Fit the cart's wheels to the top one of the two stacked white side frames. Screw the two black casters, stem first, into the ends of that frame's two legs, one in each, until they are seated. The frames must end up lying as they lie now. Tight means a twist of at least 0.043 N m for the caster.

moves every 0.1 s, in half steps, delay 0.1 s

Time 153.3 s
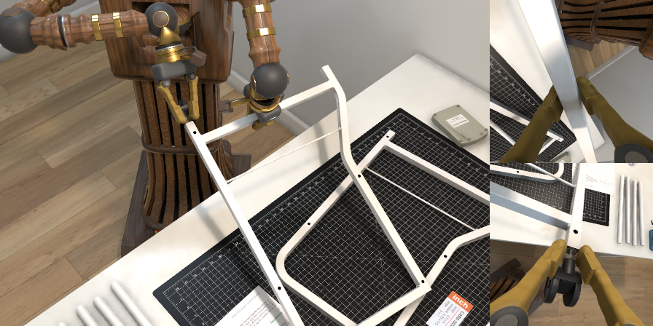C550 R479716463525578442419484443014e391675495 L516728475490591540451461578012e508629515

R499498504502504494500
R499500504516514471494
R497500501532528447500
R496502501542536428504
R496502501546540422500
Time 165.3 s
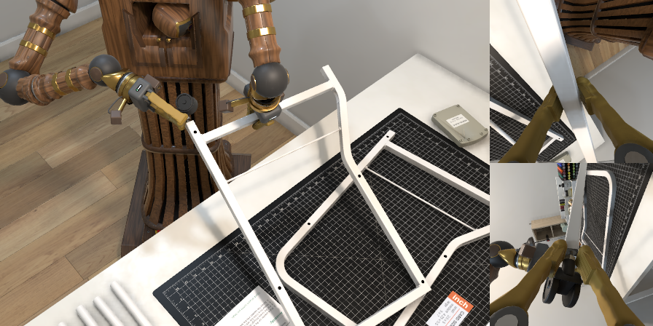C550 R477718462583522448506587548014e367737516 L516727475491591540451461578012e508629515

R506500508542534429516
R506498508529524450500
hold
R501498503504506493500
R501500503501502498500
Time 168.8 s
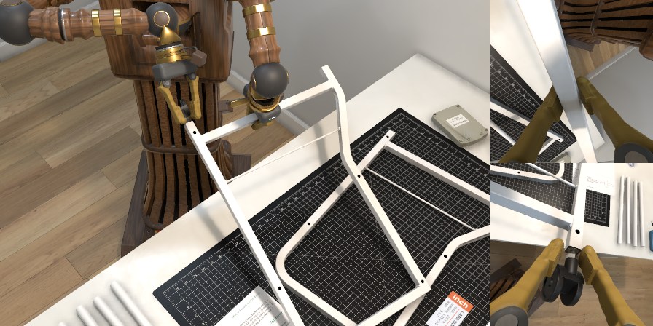C550 R479716463525577442419484444015e390670495 L516728475490591540451461578012e508629515

hold
R499498504504502495494
R499498504514512475500
R497498503529524450500
R495500503541534433500
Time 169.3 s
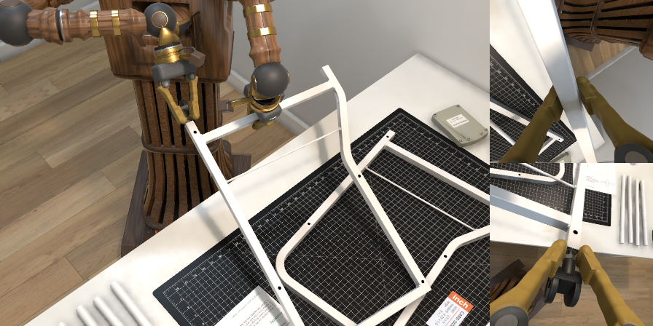C550 R479716463528578444417490445014e389671495 L516728475490591539451461578012e508629515

R495500503544538428500
R497500503545538426500
R497500503545538426500e438602516
R497500503545538426500
R497502503544538428500
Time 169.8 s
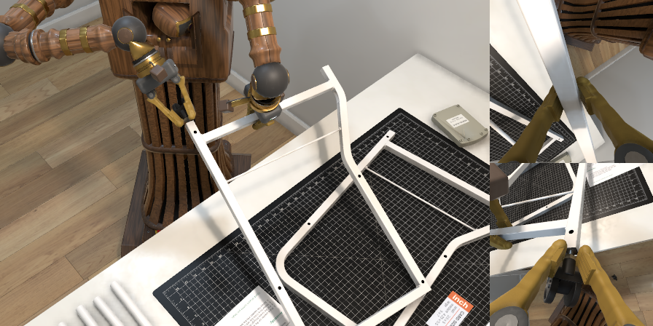C550 R478716462556571457417550475014e374688497 L516728475490591540451461578012e508629515

R498502506542536428500
R498502506542536428500
R500502506544536428500e478616541
R500502506544538428500
R501502509544538428500
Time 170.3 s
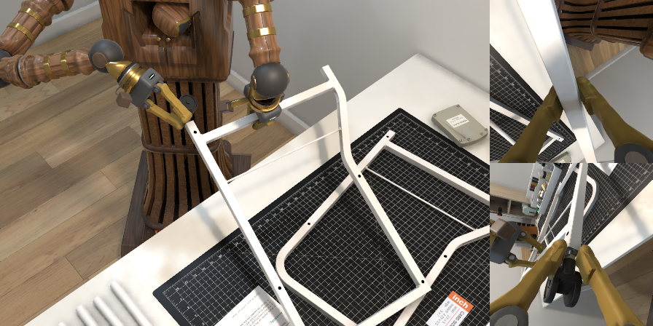C550 R477717462578546458458589519014e364711504 L516727475490591540451461578012e508628515

R501502509544536428500
R503502509543536426500
R504502508543536426500
R506500508543536426500
R506500508541534431516
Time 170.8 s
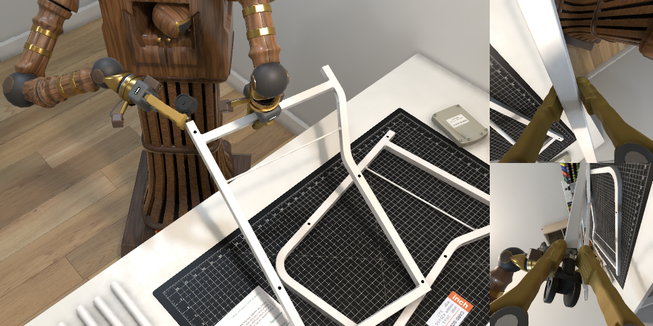C550 R477718462582516445520582553014e370742520 L516727475491591540451461578012e508629515

R504500508528524452500
R503502505516512478500
R503500503
hold
hold
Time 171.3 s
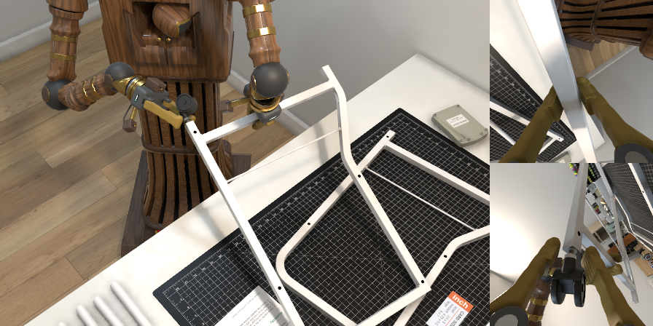C550 R477718463575502434553559561030e384759535 L516727475490591540451461578012e508629515

hold
hold
R503496505479484533500
R503496505459466567500
R497494501446454590500e382324359
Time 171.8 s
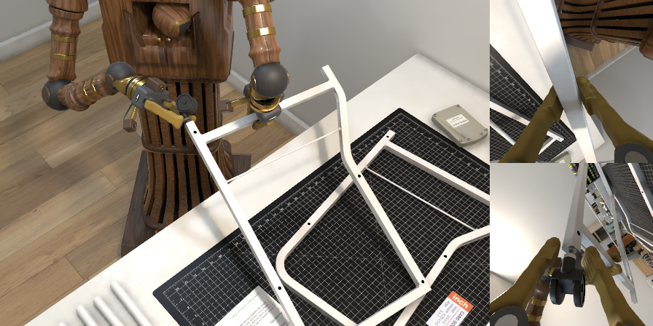C550 R478718463576504435549563561030e382757533 L516727475490591540451461578012e508629515

R494494500444452595500
R496492501444450595500
R497492501443450597500
R499492502443450597500e509326427
R501492504443450597500
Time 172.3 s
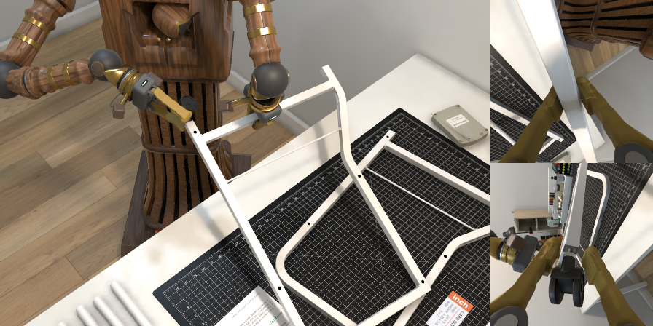C550 R478717463581538456473592530030e364718507 L516727475490591539451461578012e508629515

R504494508443450597500
R504494506444452595500
R504494506444452595500
R504496506444452595500e586400480
R504496508444452595500
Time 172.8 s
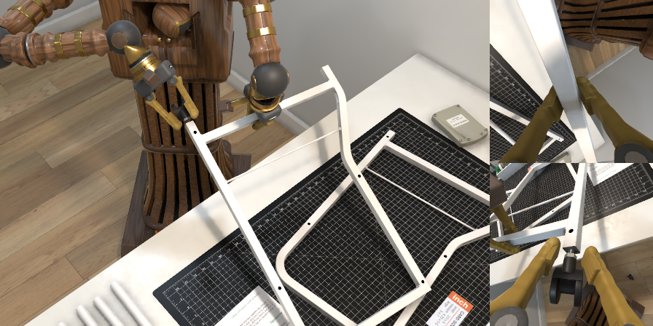C550 R478716462555572457416548474030e374686497 L516728475490591539451461578012e508629515

R504498508446456590500
R503496505463470564500
R501496504481484532500
R499498504
hold
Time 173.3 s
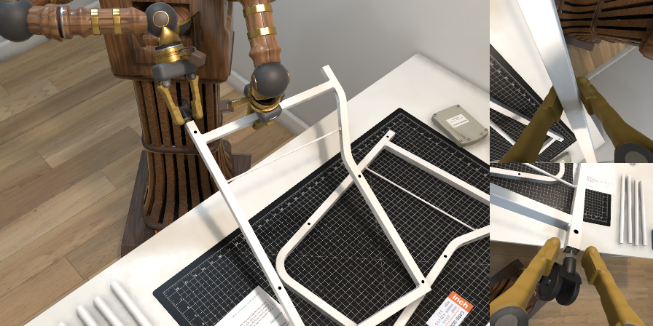C550 R479716463525578442419484443030e390668496 L516727475490591539451461578012e508629515

hold
hold
hold
R501498504500502500492
R501496503500502500479
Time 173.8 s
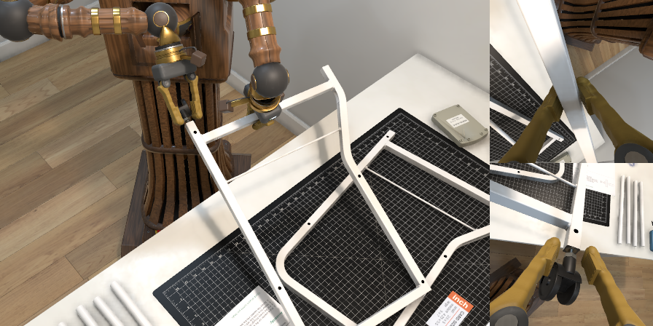C550 R479716463525578442420484443030e390668496 L516728475490591539451461578012e508629515

R501496503
hold
hold
R500498506502502494500
R499500504516514471494
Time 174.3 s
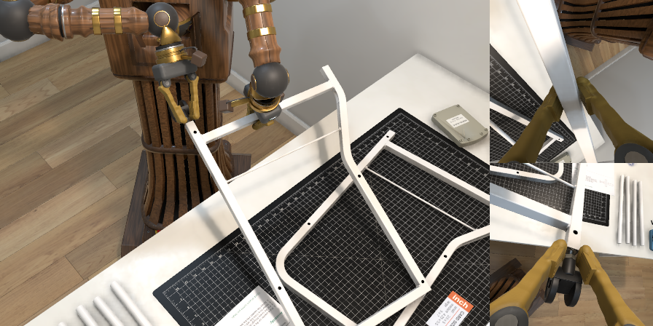C550 R479716463525578442419484444014e391668496 L516728475490591540451461578012e508629515

R499500504532526447500
R496500501544536430500
R496500501546538424500e428598502
R497500503546540422500
R499502504546540424500
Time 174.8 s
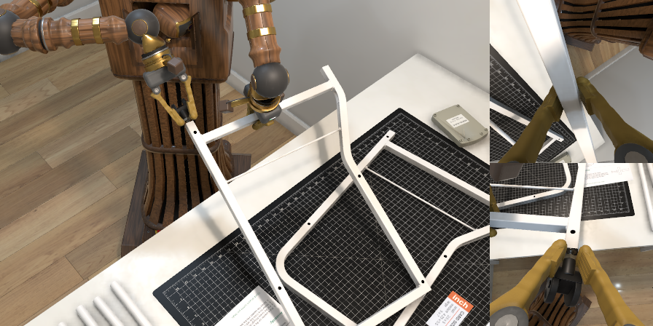C550 R478716462545576453412528461014e379679496 L516728475490591540451461578012e508629515

R499502504546540424500
R498502506546538424500
R498502506546538422500e460618533
R500502506546538422500
R500502506546538422500
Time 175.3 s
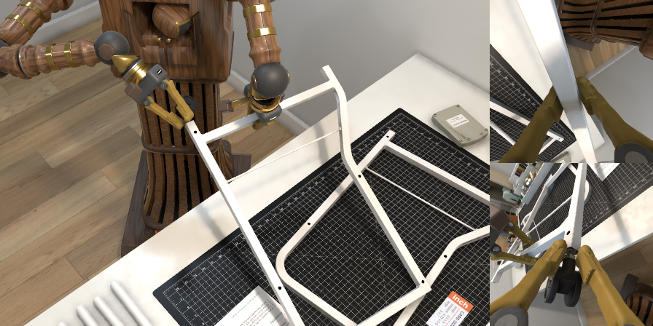C550 R477716462572556459441580505014e366701501 L516728475490591540451461578012e508629515

R502502507546538424500
R501502509546538424500
R503502509546538422500
R505502510546538422500
R506502508542536428516
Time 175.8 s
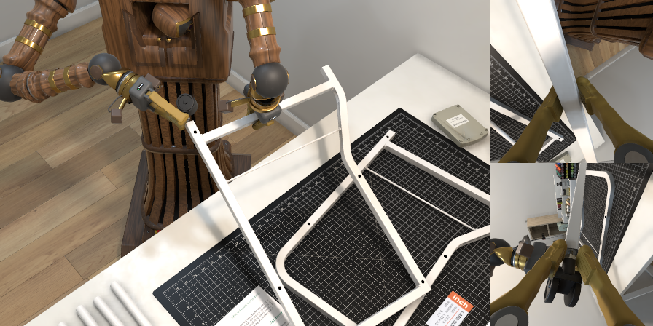C550 R477717462583524450502589546014e365731514 L516727475491591540451461578012e508629515

R504500508531526449500
hold
hold
hold
hold
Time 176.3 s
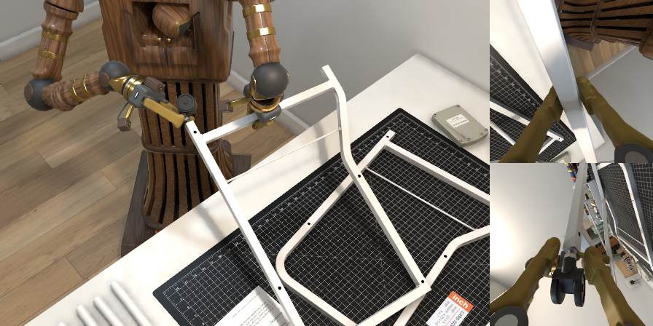C550 R477718463579508439540570560030e376751527 L516727475490591540451461578012e508629515

R504498506479484531500
R505496504461468563500e432374406
R500494500448458584500
R496494499448456590500
R497494501448454590500
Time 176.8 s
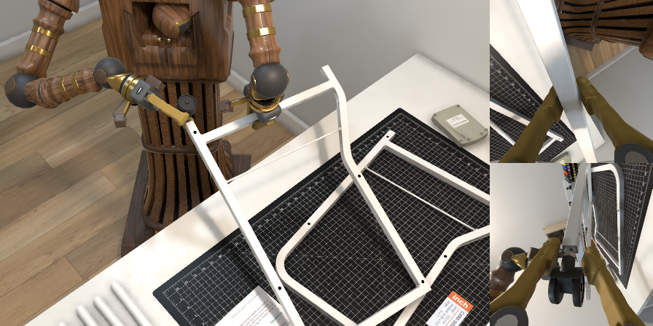C550 R478718463583521448509587548030e367736516 L516727475490591540451461578012e508629515

R499492502448454590500e495328431
R499492504448454590500e522346444
R503492505448454590500e540364454
R503494505448454590500e557378462
R504496506448454590500
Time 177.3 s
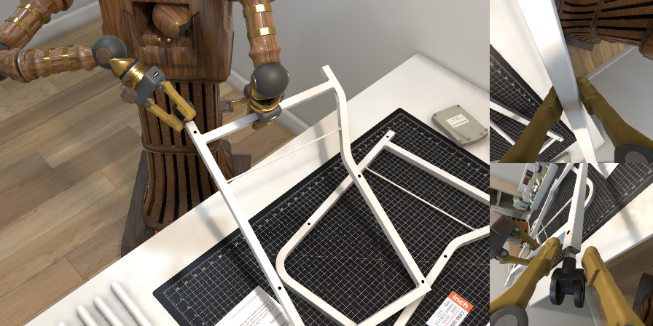C550 R478716462571557459438579502030e366699500 L516727475490591539451461578012e508629515

R504496508448456590500
R504496508446456590500
R504496508446456590500
R504498506450458585500
R503496505466472558500
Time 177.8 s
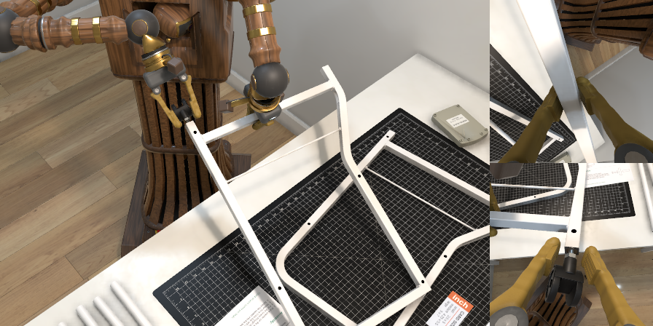C550 R479716463538577450412513454030e383674496 L516728475490591539451461578012e508629515

R501496504484486529500
R499498504
hold
hold
R503498505500500500492
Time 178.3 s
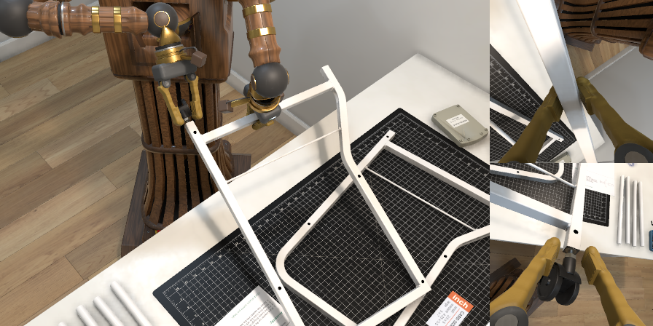C550 R479716463525578442419484443030e391666497 L516728475490591539451461578012e508629515

R501498504501500498479
hold
hold
hold
R498498506501502496500
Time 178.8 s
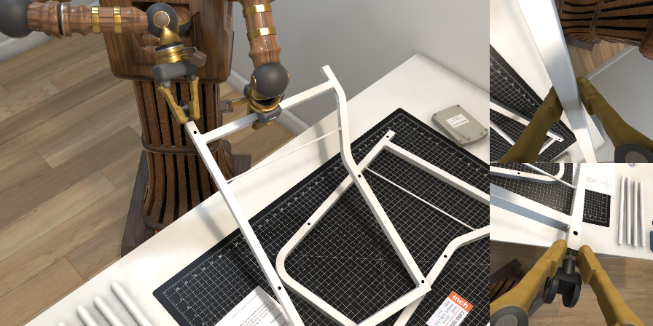C550 R479716463526578442419484443014e391666497 L516728475490591540451461578012e508629515

R499498504515514473495
R497500503531526449500e444568492
R495500503542536429500
R495500503546538424500
R497500503546540422500
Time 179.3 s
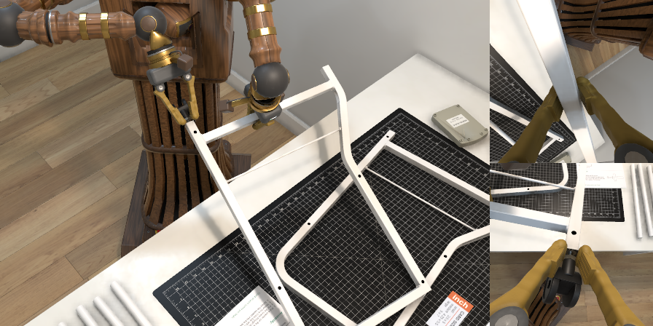C550 R479716462538578450412514454014e383674496 L516728475490591540451461578012e508629515

R496500505546540422500
R496502505546540422500e439610520
R496502505546540422500
R498502506548538423500
R500504506548538423500
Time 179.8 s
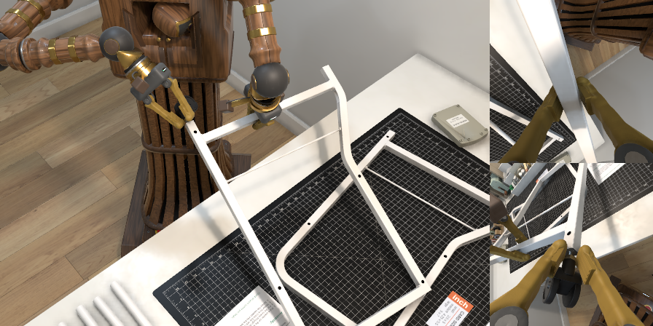C550 R478716462568561459432573496014e368695500 L516728475490591540451461578012e508628515

R499502508546538424500
R501504509546540424500e497638549
R503502509546538422500e515648557
R503502509546538422500e537654569
R505500510546538422500
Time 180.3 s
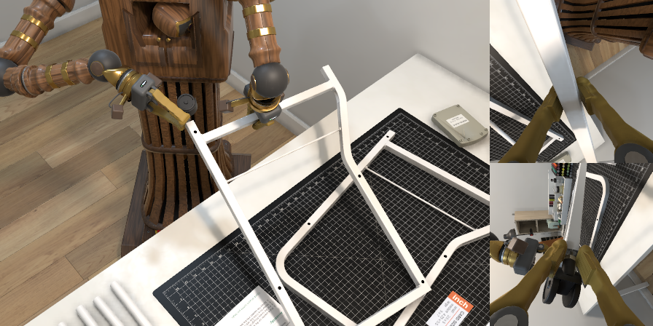C550 R477717462582531452489591539014e363724510 L516728475491591540451461578012e508629515

R505500510542536428516
R504500508529526449500
hold
R501500503504504493500
hold
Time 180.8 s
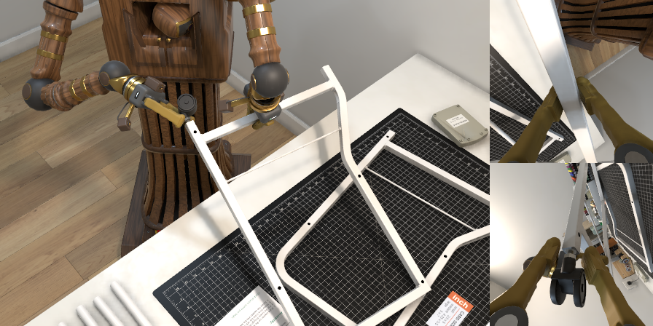C550 R477718463579508439539571559030e375751526 L516727475490591540451461578012e508629515

hold
R504496506482484530500
R504494506463468562500
R499492502450458583500
R496494501448456588500
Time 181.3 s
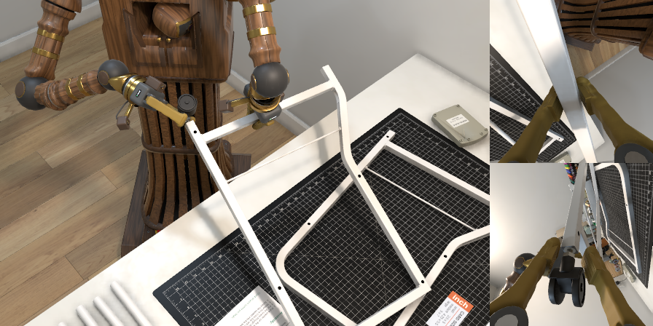C550 R478718463582514444523581555030e370743520 L516727475490591540451461578012e508629515

R497494501448454590500
R497492501447454592500e501326433
R499492502447454592500
R501494504448454590500
R504494506448454590500
